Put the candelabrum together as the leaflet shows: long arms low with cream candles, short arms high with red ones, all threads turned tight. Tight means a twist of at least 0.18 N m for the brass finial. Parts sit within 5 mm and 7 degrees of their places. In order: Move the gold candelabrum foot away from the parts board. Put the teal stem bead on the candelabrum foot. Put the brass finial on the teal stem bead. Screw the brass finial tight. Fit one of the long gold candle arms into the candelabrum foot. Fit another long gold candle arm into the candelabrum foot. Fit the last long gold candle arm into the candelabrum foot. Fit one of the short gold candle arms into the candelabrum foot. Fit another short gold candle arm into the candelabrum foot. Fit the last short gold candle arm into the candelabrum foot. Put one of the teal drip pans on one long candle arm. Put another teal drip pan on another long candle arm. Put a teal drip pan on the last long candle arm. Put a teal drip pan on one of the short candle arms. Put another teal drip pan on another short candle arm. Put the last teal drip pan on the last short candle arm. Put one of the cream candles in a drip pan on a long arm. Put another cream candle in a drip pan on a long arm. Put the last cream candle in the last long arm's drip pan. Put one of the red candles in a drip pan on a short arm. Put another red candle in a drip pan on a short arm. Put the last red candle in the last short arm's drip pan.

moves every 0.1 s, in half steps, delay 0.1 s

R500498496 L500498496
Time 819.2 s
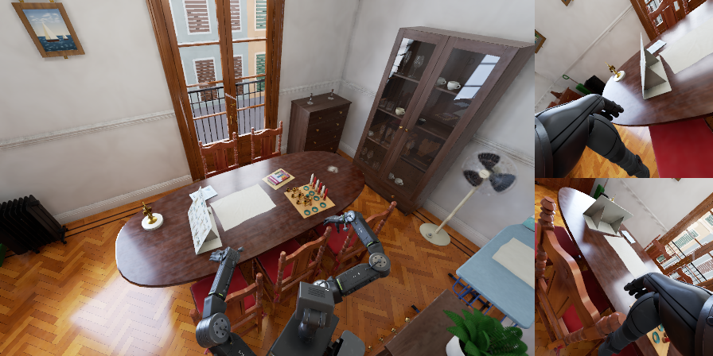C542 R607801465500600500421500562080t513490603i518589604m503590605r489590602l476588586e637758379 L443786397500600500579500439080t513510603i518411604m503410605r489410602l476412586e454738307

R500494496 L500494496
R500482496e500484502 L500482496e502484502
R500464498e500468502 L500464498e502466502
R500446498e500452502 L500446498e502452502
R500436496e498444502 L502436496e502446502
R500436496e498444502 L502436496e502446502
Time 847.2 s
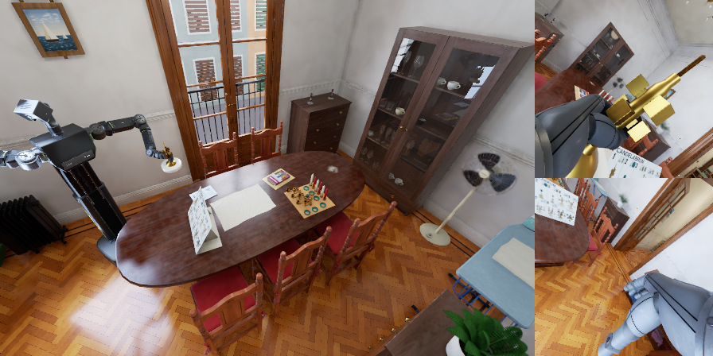C542 R109737419500600500585500448080t513490603i518589604m503590605r489590602l476588586e069694504 L314770603552501415415503448000t512459601i518457605m504460604r490458601l477450591e240730681

B480556479
B479559477
B479562476
B478564476
L494490502506500502500 B477565475
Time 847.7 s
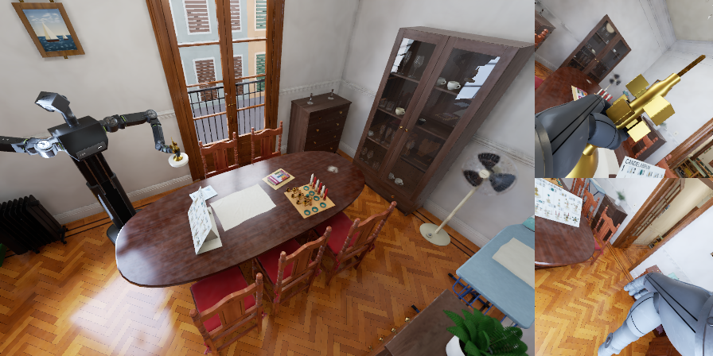C542 R103737456500600500581500441080t513490603i518589604m503590605r489590602l476588586e070694545 L322770622545501410410503456000t512459601i518457605m504460604r490458601l477450591e256730706

B476567474
B476569474
B476570474
L496490502506500502500 B475570473
B475570473
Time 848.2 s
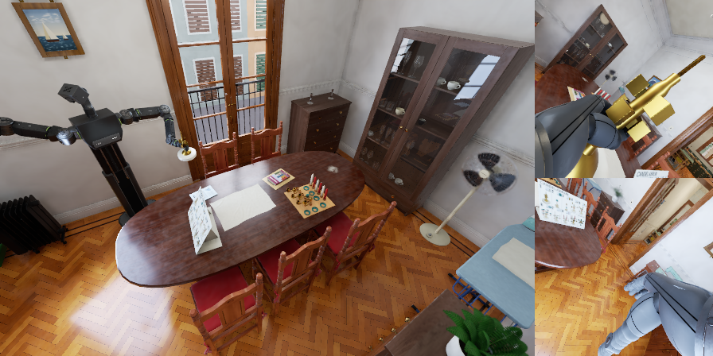C542 R100737499500600500574500433080t513490603i518589604m503590605r489590602l476588586e076694591 L334770643535501407407502465000t512459601i518457605m504460604r490458601l477450591e276730733

B475571473
B475571473
L494488502 B476570473
B476569474
B476568474
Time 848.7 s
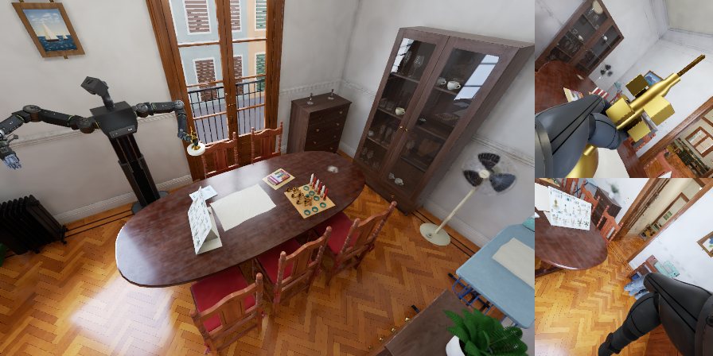C542 R101737544500600500567500426080t513490603i518589604m503590605r489590602l476588586e086694637 L349770663526501403403502474000t512459601i518457605m504460604r490458601l477450591e300730759

B477566475
B477565475
B478563476
B479560477
B480558478
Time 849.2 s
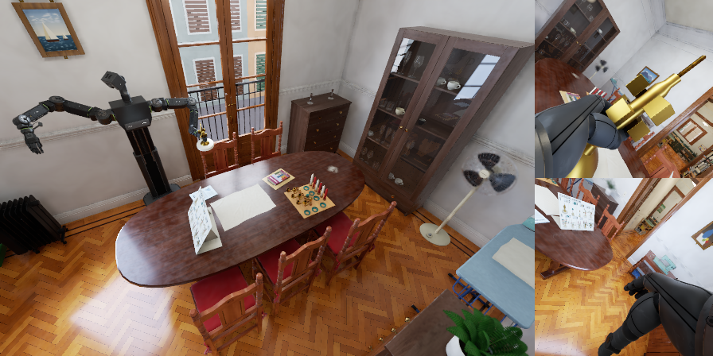C542 R106737585500600500560500420080t513490603i518589604m503590605r489590602l476588586e100694679 L364770680516501401401502484000t512459601i518457605m504460604r490458601l477450591e324730780

B480555479
B481552480
B483548482
B484545483
B485541484
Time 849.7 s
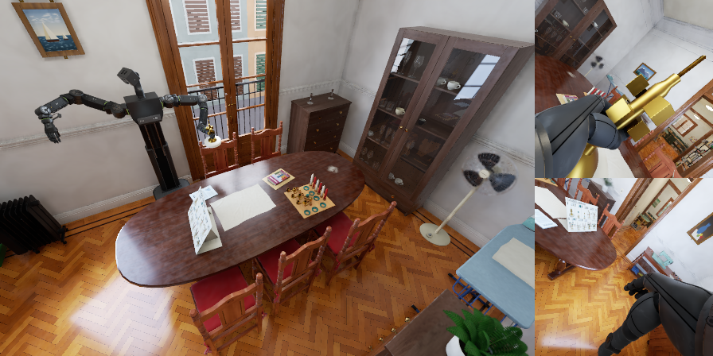C542 R113736618500600500554500416080t513490603i518589604m503590605r489590602l476588586e114694710 L378770693509501400400502491000t512459601i518457605m504460604r490458601l477450591e345730795

B486537486
B488533488
B490529489
B491524490
B492520492
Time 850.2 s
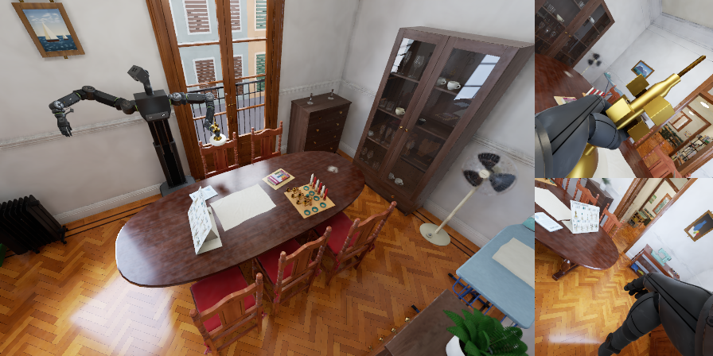C542 R119737638500600500549500413080t513490603i518589604m503590605r489590602l476588586e123694730 L387770700504501400400502496000t512459601i518457605m504460604r490458601l477450591e358730803

B494516494
B496511496
B498506498
hold
hold
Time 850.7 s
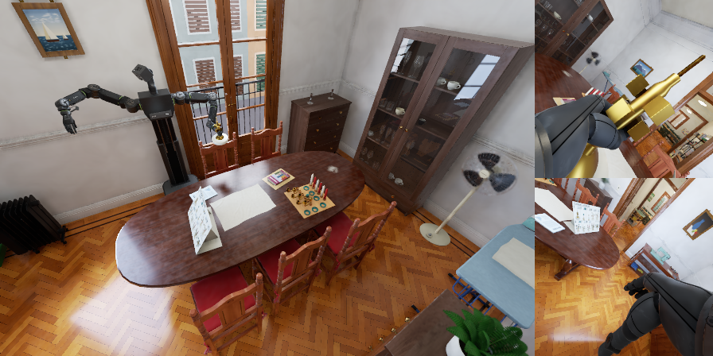C542 R121737645500600500548500412080t513490603i518589604m503590605r489590602l476588586e126694735 L390770703502501400400502498000t512459601i518457605m504460604r490458601l477450591e362730806

hold
hold
hold
hold
hold
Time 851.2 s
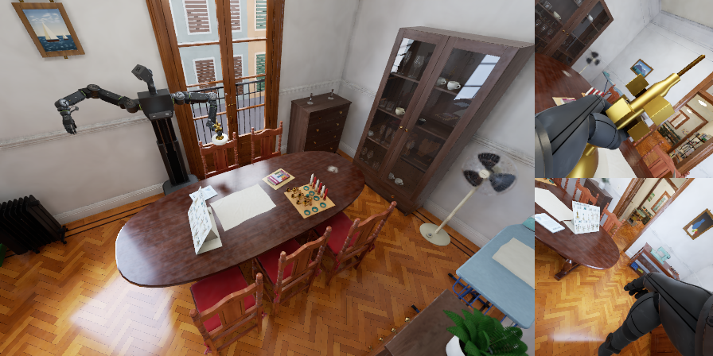C542 R121737645500600500548500412080t513490603i518589604m503590605r489590602l476588586e126694736 L390770703502501400400502498000t512459601i518457605m504460604r490458601l477450591e362730806

hold
hold
hold
hold
hold
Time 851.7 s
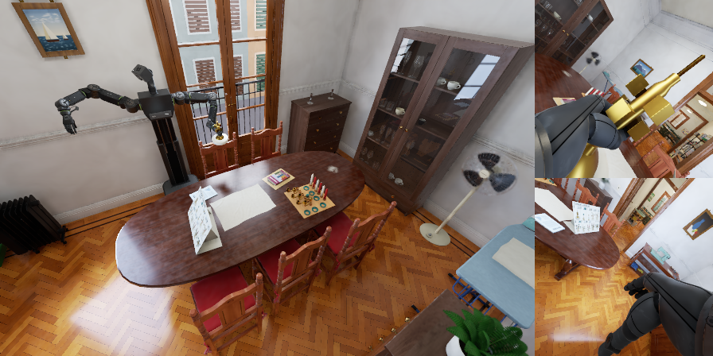C542 R121737645500600500548500412080t513490603i518589604m503590605r489590602l476588586e126694736 L390770703502501400400502498000t512459601i518457605m504460604r490458601l477450591e362730806

hold
L494488504
B500504500
L492488502 B500509500
B500515500
B500520500
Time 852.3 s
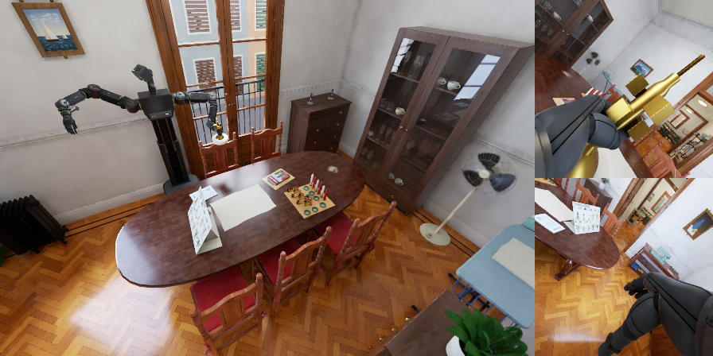C542 R122737646500600500548500412080t513490603i518589604m503590605r489590602l476588586e130694737 L391770703502501400400502498000t512459601i518457605m504460604r490458601l477450591e365730808

B499525500
B499530500
B500535500
B500539500
B499543500
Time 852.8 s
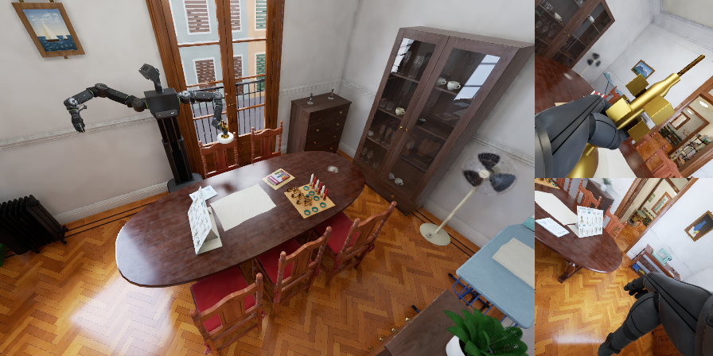C542 R137737654500600500548500412080t513490603i518589604m503590605r489590602l476588586e144694746 L405770712502501400400502498000t512459601i518457605m504460604r490458601l477450591e380730816

B499548500
B499552500
B499555500
B499558500
B500561500
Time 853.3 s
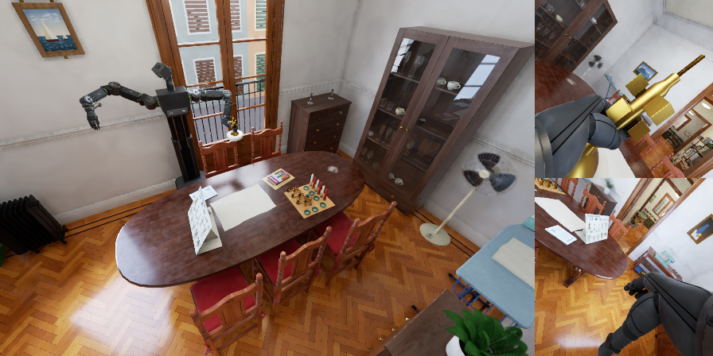C542 R161737668500600500548500412080t513490603i518589604m503590605r489590602l476588586e169694760 L429770725502501400400502498000t512459601i518457605m504460604r490458601l477450591e405730830

B500563500
B499566500
B499568500
B499568500
B499569501
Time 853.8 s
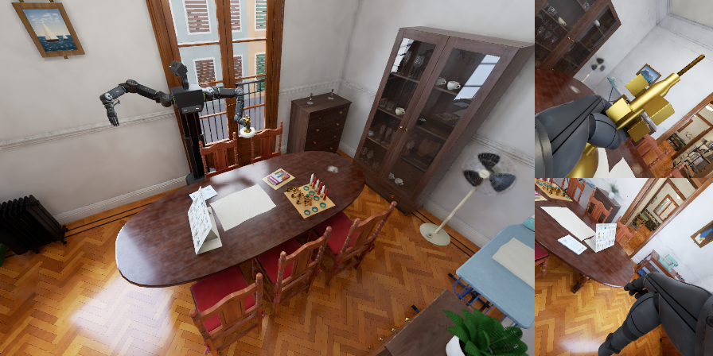C542 R192737685500600500548500412080t513490603i518589604m503590605r489590602l476588586e200694778 L460770742502501400400502498000t512459601i518457605m504460604r490458601l477450591e436730848

B499570501
B499570500
B499569500
L494488502 B499569500
B499567500
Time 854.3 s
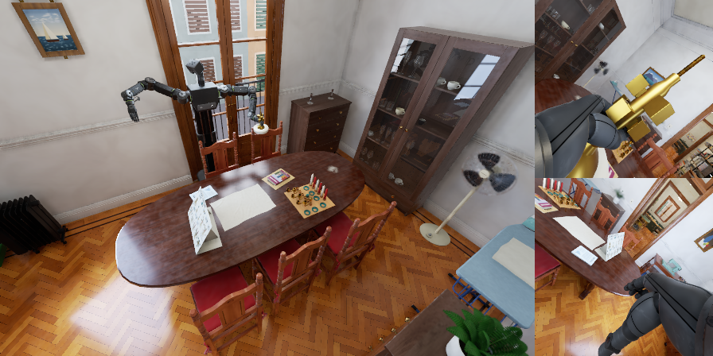C542 R225737704500600500548500412080t513490603i518589604m503590605r489590602l476588586e233694796 L494770762502501400400502498000t512458601i518457605m504460604r490458601l477450591e469730867

B499566500
B499564500
B499561500
B499558500
B499555500
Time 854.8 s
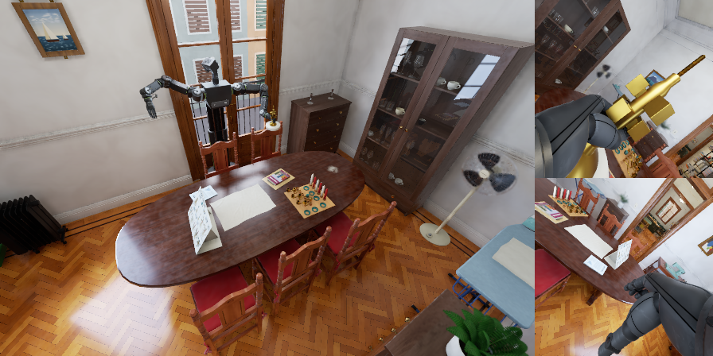C542 R256736721500600500548500412080t513490603i518589604m503590605r489590602l476588586e263694813 L524770779502501400400502498000t512458601i518457605m504460604r490458601l477450591e499730884

B500552500
B500548500
B499544500
B499540500
B500536500
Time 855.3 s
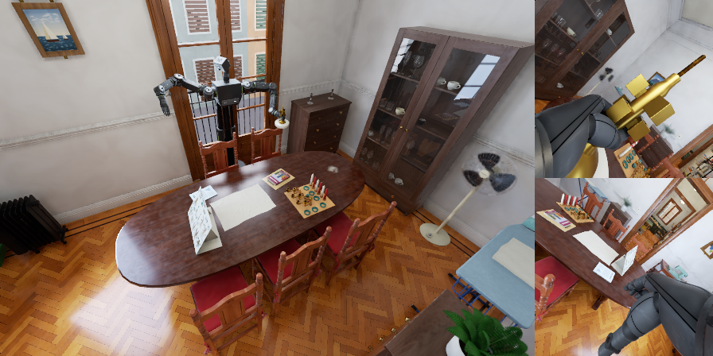C542 R279737734500600500548500412080t513490603i518589604m503590605r489590602l476588586e285694825 L547770792502501400400502498000t512458601i518457605m504460604r490458601l477450591e521730896

B500531500
B499525500
B499520500
B500515500
B500510500
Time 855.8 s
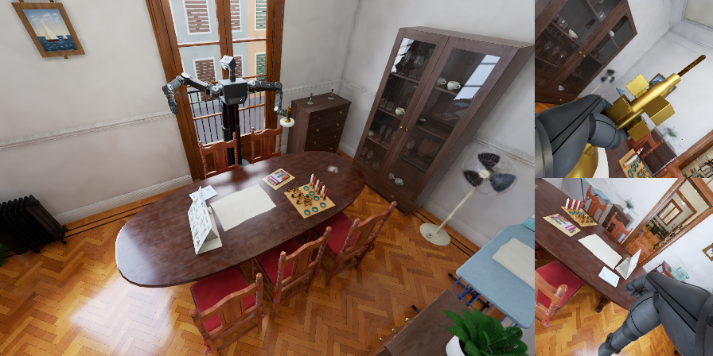C542 R291737741500600500548500412080t513490603i518589604m503590605r489590602l476588586e296694832 L560770799502501400400502498000t512458601i518457605m504460604r490458601l477450591e532730903

hold
B500503500
B500507500
B500513500
B500518500
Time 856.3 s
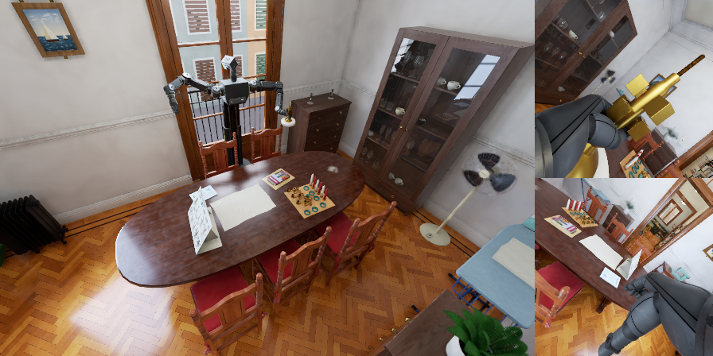C542 R293737742500600500548500412080t513490603i518589604m503590605r489590602l476588586e300694834 L561770800502501400400502498000t512458601i518457605m504460604r490458601l477450591e536730905

B500524500
B500530500
B500536500
B500541500
B500545500
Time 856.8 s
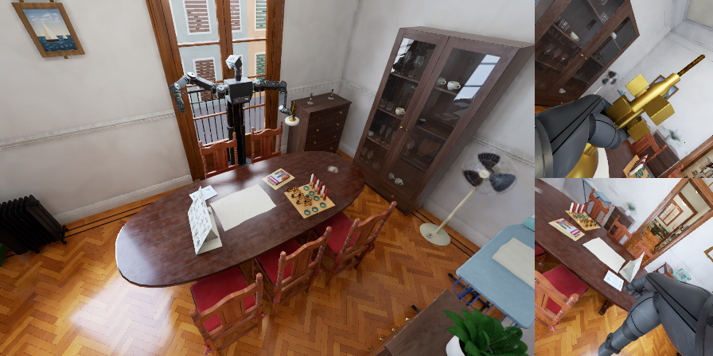C542 R308737750500600500548500412080t513490603i518589604m503590605r489590602l476588586e315694842 L576770808503501400400502497000t512458601i518457605m504460604r490458601l477450591e551730913

B500549500
B500553500
B500557500
B500560501
B500562501
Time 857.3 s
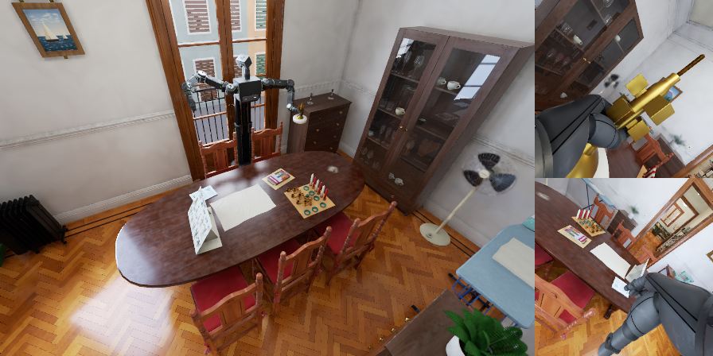C542 R332737764500600500548500412080t513490603i518589604m503590605r489590602l476588586e341694856 L601770822503501400400502497000t512458601i518457605m504460604r490458601l477450591e576730927

B500565500
B500567500
B500568500
B500568500
B500568500
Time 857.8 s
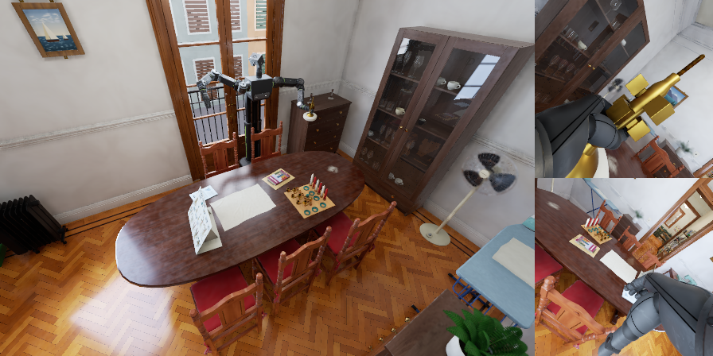C542 R364737782500600500548500412080t513490603i518589604m503590605r489590602l476588586e373694874 L633770840503501400400502497000t512458601i518457605m504460604r490458601l477450591e608730945

B500568500
B500568500
B500567500
B500565501
B500562501
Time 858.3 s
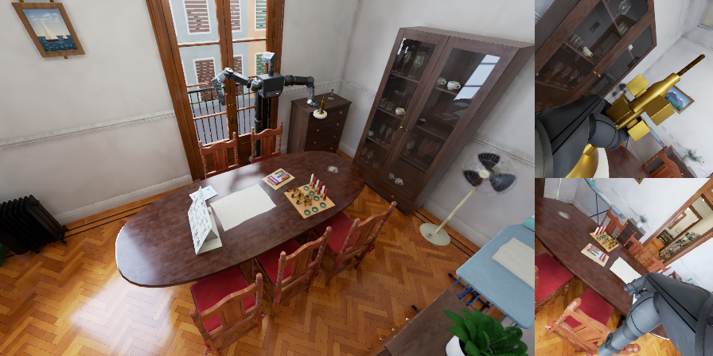C542 R397737799500600500548500412080t513490603i518589604m503590605r489590602l476588586e405694891 L665770858503501400400502497000t512458601i518457605m504460604r490458601l477450591e640730963

B500559500
B500556500
B500552500
B500548500
B500544500
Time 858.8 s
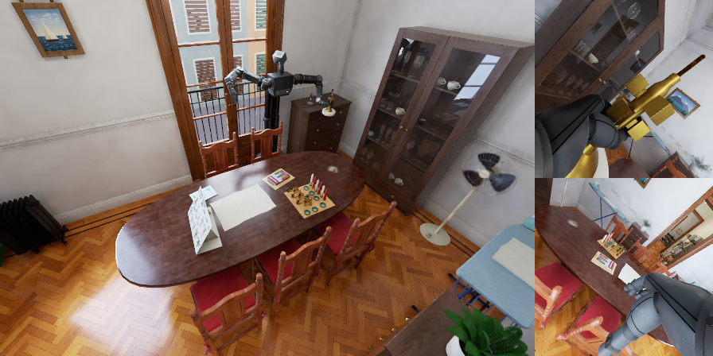C542 R424737814500600500548500413080t513490603i518589604m503590605r489590602l476588586e431694906 L692770873503501400400502497000t512458601i518457605m504460604r490458601l477450591e666730977

B500540500
B500534500
B500529500
B500524500
B500518500
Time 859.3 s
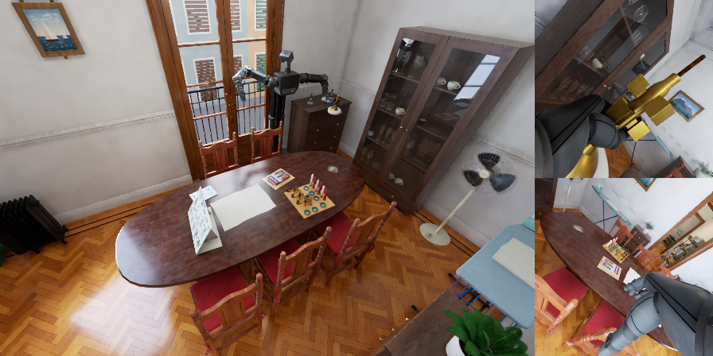C542 R441736824500600500548500413080t513490603i518589604m503590605r489590602l476588586e446694914 L709770882503501400400502497000t512458601i518457605m504460604r490458601l477450591e682730986

B500511500
B500506500
hold
hold
hold
